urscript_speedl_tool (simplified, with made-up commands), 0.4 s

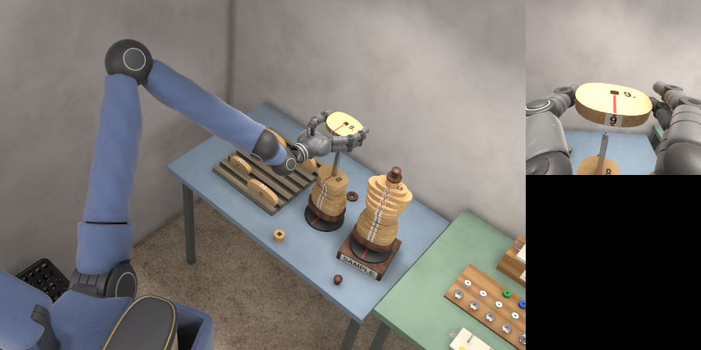R 332 1182 1336, 74 -1 68, 67 -10 -73, 119, tips 0 -68 179, 15 77 178, -15 70 179. Base. Camera 1645, 5 73 68, 100 -7 0

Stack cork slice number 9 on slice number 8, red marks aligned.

speedl(in_tool([-0.102, -0.015, -0.004, 0.00, -0.02, 0.01]), a=5)
rq_move(81)
set_thumb([0.000, 0.000, 0.000])
set_index([0.000, 0.000, 0.000])
set_middle([0.000, 0.000, 0.000])
set_base([0.000, 0.000, 0.000])
